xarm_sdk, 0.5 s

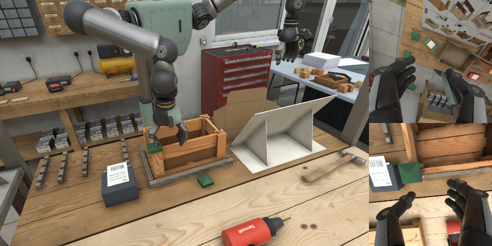R 562 -297 1069, -11 4 -99, 29 96 1, 66, tips 0 -41 145, 23 42 147, 0 43 147, -23 39 147. L 541 383 1231, 0 0 -100, 0 -100 0, 64, tips 0 42 145, 23 -40 147, 0 -40 147, -23 -40 147. Base. Camera 1096 -586 1498, -71 48 -51, 58 81 -4
right.set_servo_cartesian([562.4, -297.3, 1069.4, 179.6, -6.9, 163.2])
right.set_gripper_position(447)
right.move_thumb(0.0, -41.0, 144.9)
right.move_index(23.0, 41.9, 146.7)
right.move_middle(0.0, 42.9, 146.8)
right.move_ring(-23.0, 38.9, 146.6)
left.set_servo_cartesian([540.9, 383.0, 1230.8, -179.9, 0.1, 0.0])
left.set_gripper_position(430)
left.move_thumb(0.0, 41.9, 144.8)
left.move_index(23.0, -39.5, 146.8)
left.move_middle(0.0, -39.5, 146.8)
left.move_ring(-23.0, -39.5, 146.8)
base.move(0.0, 0.0, 0.0)

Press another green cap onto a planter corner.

right.set_servo_cartesian([642.5, -216.2, 983.9, 180.0, -6.1, 165.7])
right.set_gripper_position(436)
right.move_thumb(0.0, -41.8, 144.9)
right.move_index(23.0, 40.2, 146.8)
right.move_middle(0.0, 41.0, 146.6)
right.move_ring(-23.0, 39.5, 146.6)
left.set_servo_cartesian([541.8, 383.8, 1230.2, -180.0, 0.1, 0.0])
left.move_thumb(0.0, 41.5, 144.8)
left.move_index(23.0, -39.9, 146.9)
left.move_middle(0.0, -39.9, 146.9)
left.move_ring(-23.0, -39.9, 146.9)
